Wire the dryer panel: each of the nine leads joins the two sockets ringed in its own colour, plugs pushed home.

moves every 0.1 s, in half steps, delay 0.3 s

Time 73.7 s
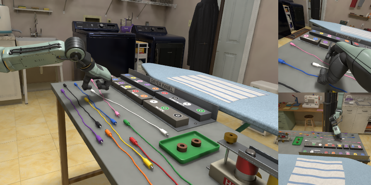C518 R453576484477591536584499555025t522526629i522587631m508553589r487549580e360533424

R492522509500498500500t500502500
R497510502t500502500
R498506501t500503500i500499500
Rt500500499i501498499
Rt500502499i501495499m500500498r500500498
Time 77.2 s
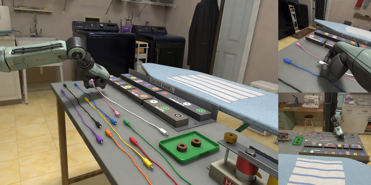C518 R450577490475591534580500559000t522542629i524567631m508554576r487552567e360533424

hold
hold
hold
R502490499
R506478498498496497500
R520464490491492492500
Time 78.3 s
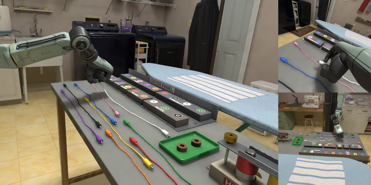C518 R456569486482596522575499566000t522542629i525567631m508554576r487552567e365533425

R600480446466472453500
R600482446468472452500
R598484444471474449500
R597484445474474447500
R592484449478476449500
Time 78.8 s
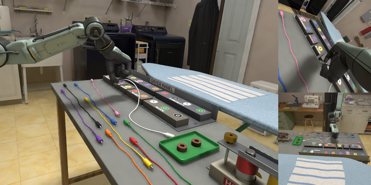C518 R488563468526596487553498585000t522542629i525567631m508554576r487552567e381531429

R586486451482478451500
R577494456486480455500
R565506463489482460500
R546520472494488469500
R529530482497494480500
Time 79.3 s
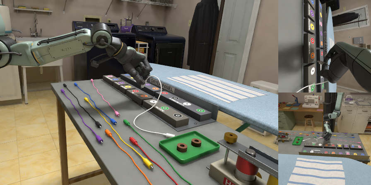C518 R513558455565573480533497594000t522542629i525567631m508554576r487552567e384530427

R514530492
R505524496499500496500
R499514498t500514493i503486492m500500499
Rt499509495i502490494
Rt499508496i502491495
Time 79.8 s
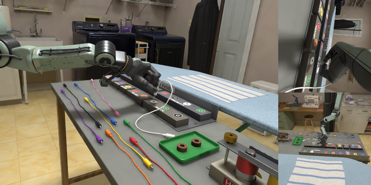C518 R523563450580558483524496597000t522542629i525567631m508554576r487552567e387529425

hold
hold
hold
hold
hold
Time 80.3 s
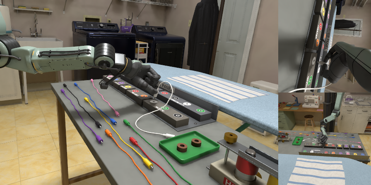C518 R523565449580557482524496597000t521542629i525567631m508554575r487552567e386529425

hold
R497502502499500488500
R492504503494500476500
R487508503492500473500m500500501
R488506501493500475500
R491508502496500478500
R496508501496500485500
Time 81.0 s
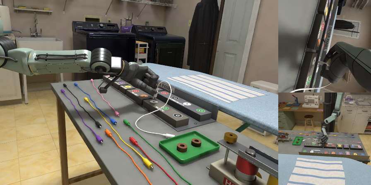C518 R522565450586548481524496597000t521542629i525567631m508554575r487552567e383530425

R497510500497500492500
R499512498
R499516498
R500514500
R498510501
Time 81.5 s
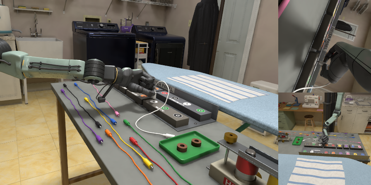C518 R521567450592534479523496597000t521542629i525567631m508554576r487552567e378531425

Rt502510496i502490494r500500501
Rt502511495i502488493
Rt503513494i502486492
R500504500t503515492i502485490
R500504500t504519490i504481487r500499500
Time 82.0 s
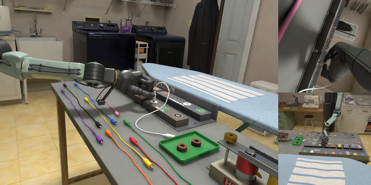C518 R520568450592534479523496597000t520542628i525567631m508554576r487552567e378531425

R500504500503500498500t506526484i505474480
R498506497506500495500t506527483i504473479
R498506497506500495500t507528482i506472478
R499508498505500496500
R498510501
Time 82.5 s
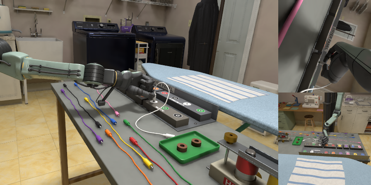C518 R521569450592533480523494597000t519543628i525567632m508554576r487551568e378531425

R498514501
R500516503
R498518501
R498516501501500502500
hold
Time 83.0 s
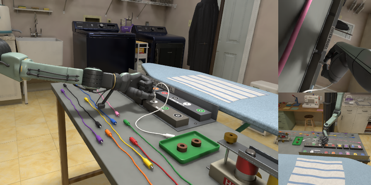C518 R520569449593531481523491597000t519543628i524567632m508554576r487551568e378531425

hold
R498520501
R498524501
hold
hold
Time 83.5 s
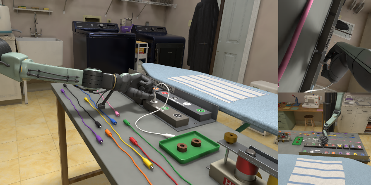C518 R520570449593531481523490597000t518544628i524567632m508554576r487551568e378531425

hold
R498522501
R498528501
R498528501
R498528501
hold
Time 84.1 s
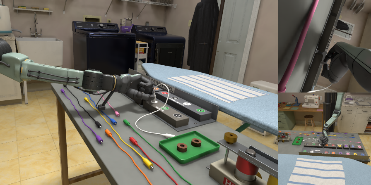C518 R520571449593531481523490597000t518544628i524568632m508554576r487551568e379531425

hold
R498514501
R498502501
R498496501
R498494501
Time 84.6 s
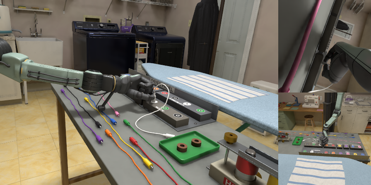C518 R520571449593531481523490597000t517544627i524568632m508554576r487551568e379531425

R498494501
Rt508525485i506474481r500501499
Rt508527482i507472478
hold
Rt506522487i505478485
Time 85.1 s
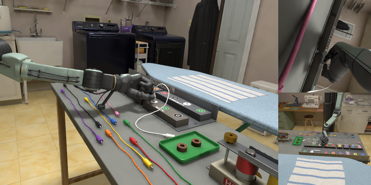C518 R520571450593532481523491597000t518544628i524567632m508554576r487551568e378531425

R498500501t502508497i502492496
R498504501t500499500i500501500
hold
Rt500499500i499501500
R502504499t500499500i499501500
R499502498t501497500i500503500
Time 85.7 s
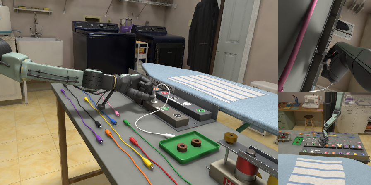C518 R520571450593532481523490597000t518543629i525568632m508554576r487552567e378531425

R490498500t502493500i500508499m500499504r500498504
R480492503t503490501i499511498m500499507r500497507
R468484507500500503500t503490501i499510498m500500507r500497509
R458478507501502504500t502490501i498509499m500500507r500498508
R461480505502504509500t501490500i499509500m500500506
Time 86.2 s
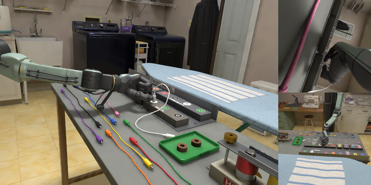C518 R519571450593532481523491597007t519538628i524574632m508553578r487551569e377531425

R468482502503506513500t500492502i499508500m500499505r500500503
R479486499505508516500t500496500r500500502
R485492497506510518500t500499499m500500502
R487494493506512521500
R487496490510514525500
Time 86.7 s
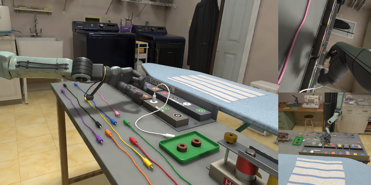C518 R509566451589540478527491596029t522523630i522589630m508553588r487548579e367533425

R489498486512518529500
R488500481510522530500
R487500477514528532500
R485500474517534532500
R484502469520538532500
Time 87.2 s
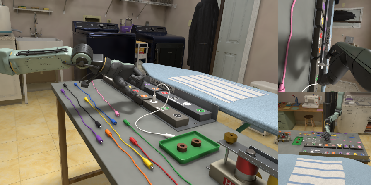C518 R505566448574561471542491590030t522523629i522590630m508553590r487548580e367533425

R479506463524546532500
R475506458526552530500
R473506452529558528500
R471506449531564524500
R467508445532570518500
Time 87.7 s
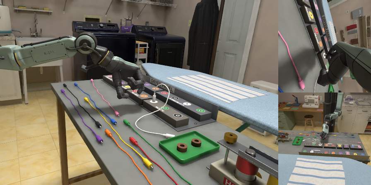C518 R498568439540585465574493567030t522523629i522590630m508553590r487548580e371532425

R465510441532572516500
R463510443530570510500
R463510445525568506500
R466510453517560502500
R473506462510548500500
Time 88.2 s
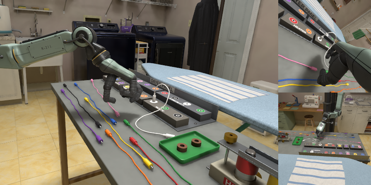C518 R487571423503599483600498502030t522523629i522590630m508553590r487548580e371532424

R482506473506532501500
R489504483503520500500
R494502492500510500500
hold
hold
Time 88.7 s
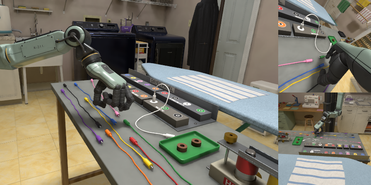C518 R480572414498600494593500462030t522523629i522590630m508553590r487548580e367533424

hold
hold
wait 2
R502500499503508500500t500502500i500498500
R504502495504516499500
R504502489508530497500t501507499i501493498m500500497r500500497
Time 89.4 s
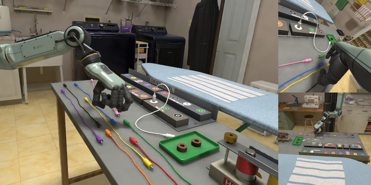C518 R480572413497600494592500461030t522523629i522590630m508553590r487548580e367533424

R505504484514544495500t500501500i500499500m500499500r500500501
R507504479515556491500m500500501r500500501
R508506478516566488500
R508506478515570486500
R510506477512570483500
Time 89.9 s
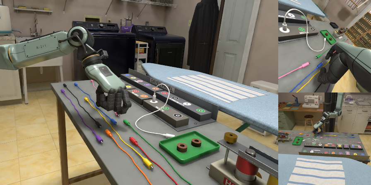C518 R481573411500600502578501437023t522527628i522586630m508552589r487548579e370532424

R510506477509570483500
R510506480508570481500
R510506480507570479500
R511506479502568480500
R511506481500564480500
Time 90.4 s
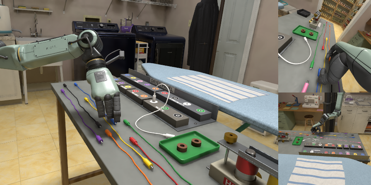C518 R485575405520598508523504403026t522525629i522587630m508553590r487548580e376532425

R509504485498554484500
R506504488497540487500
R504502492498526491500
R504500495499516496500
hold
